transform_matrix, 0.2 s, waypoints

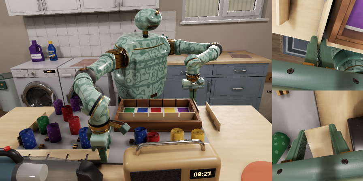R 516 -596 54, -12 11 -99, 74 -66 -16, 43. L 458 4 50, 5 3 -100, -69 -72 -6, 4. Base. Camera 1014 -837 504, -73 58 -37, 63 77 -4
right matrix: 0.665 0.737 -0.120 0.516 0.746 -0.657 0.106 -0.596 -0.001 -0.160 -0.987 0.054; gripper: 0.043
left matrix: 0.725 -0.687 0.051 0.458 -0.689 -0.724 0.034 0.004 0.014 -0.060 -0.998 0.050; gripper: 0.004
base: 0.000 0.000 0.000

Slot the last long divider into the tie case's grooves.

right matrix: 0.667 0.735 -0.123 0.516 0.745 -0.659 0.105 -0.596 -0.004 -0.162 -0.987 0.054; gripper: 0.034
left matrix: 0.724 -0.688 0.053 0.453 -0.690 -0.722 0.043 -0.002 0.009 -0.068 -0.998 0.043; gripper: 0.000
base: 0.000 0.000 0.001
